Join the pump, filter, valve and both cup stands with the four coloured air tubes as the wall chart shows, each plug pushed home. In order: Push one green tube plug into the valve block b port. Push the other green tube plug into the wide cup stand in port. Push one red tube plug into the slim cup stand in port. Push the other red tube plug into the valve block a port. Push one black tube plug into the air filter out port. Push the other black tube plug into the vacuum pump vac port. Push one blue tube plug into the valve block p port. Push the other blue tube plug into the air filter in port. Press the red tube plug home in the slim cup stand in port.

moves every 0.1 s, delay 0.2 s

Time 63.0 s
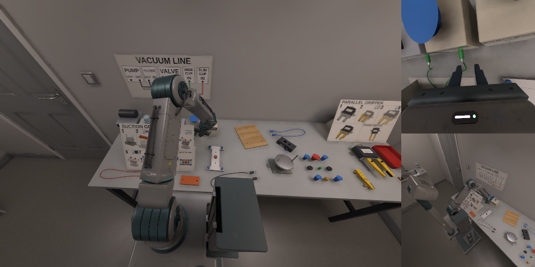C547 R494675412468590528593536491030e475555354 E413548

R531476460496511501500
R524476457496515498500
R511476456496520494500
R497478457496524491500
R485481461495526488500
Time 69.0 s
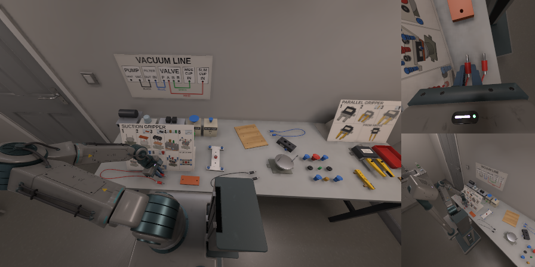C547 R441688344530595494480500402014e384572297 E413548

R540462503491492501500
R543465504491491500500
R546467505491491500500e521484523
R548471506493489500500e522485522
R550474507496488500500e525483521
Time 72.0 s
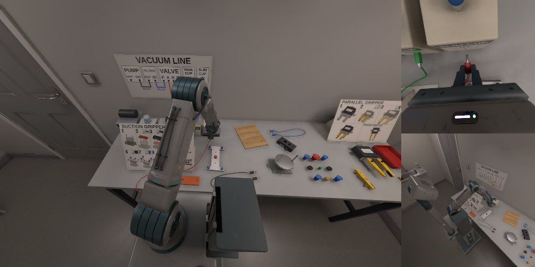C547 R517683413501595531600500496014e492556351 E413548

hold
hold
R500500503
R500500506
R500500507
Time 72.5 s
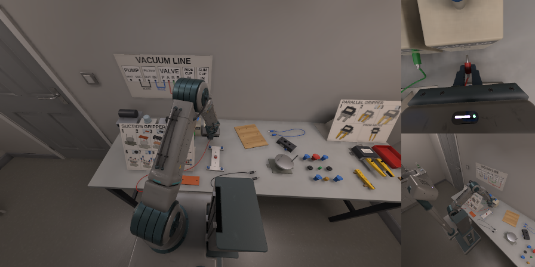C547 R516684413501595531600500496014e492556351 E413548

R500500505
R501500503501500499500
hold
R500500499500500500500
hold
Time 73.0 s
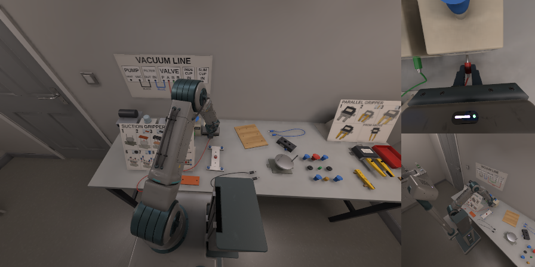C547 R516684416501595532600500496014e491558352 E413548

R500500500
hold
R500500501
R500499503
R500499504
R500500505
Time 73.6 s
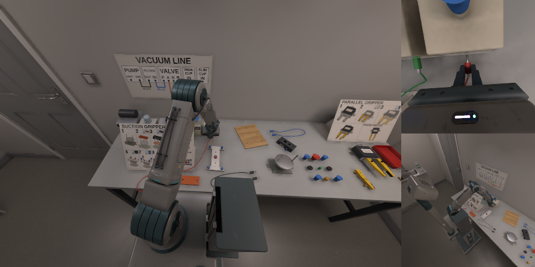C547 R516684416501595532600500496014e491558352 E413548

R500500506
R501500507
R501500507
R501500508
R501500507501500500500
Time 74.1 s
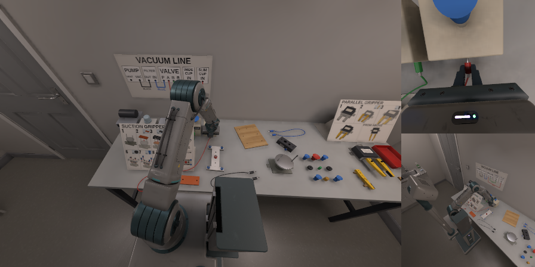C547 R516684419501595531600500496014e489559354 E413548

R501500508
R501500509
R501500511
R501500511
R501500509
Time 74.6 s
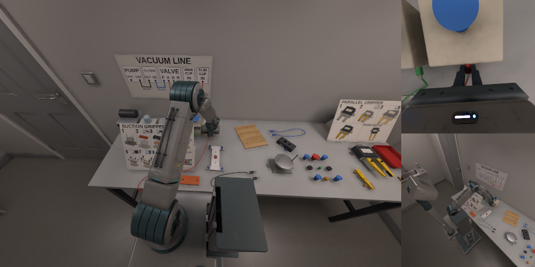C547 R517684421501595531600501497014e489560355 E413548

R501500509
R501500509502500499500
hold
hold
R500500504
R500500500501500500500
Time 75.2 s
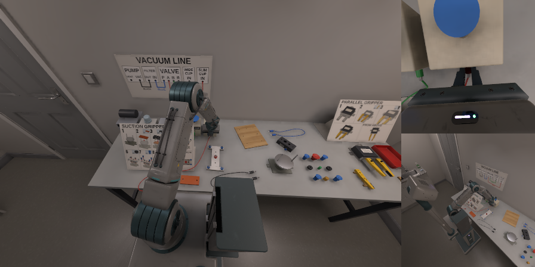C547 R517684422501595531600500497014e488561356 E413548

R500500499
hold
hold
R500500499499500500513
hold
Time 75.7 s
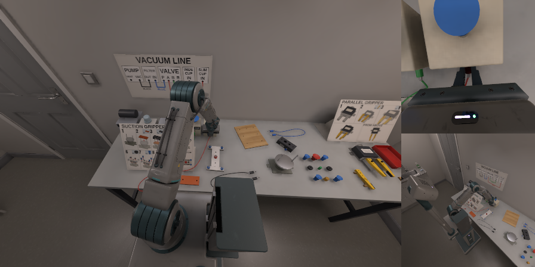C547 R516684421501595532600500497014e489560354 E413548

R500500500500500500500
R500500500
R500496497
R499489493500501500500
R498484485500503500500
